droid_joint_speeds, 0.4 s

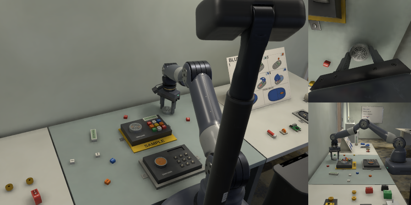R joints 14 68 41 0 72 -126, 674 -158 17, -1 0 -100, 93 37 -1, 58. Torso joints 499. Base. Camera -398 534 869, 73 -42 -54, -47 -88 5

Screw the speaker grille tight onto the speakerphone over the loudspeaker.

[-0.03, -0.31, 0.23, 0.00, 0.07, -0.28, 0.52, 0.000, 0.000, 0.000, 0.000]
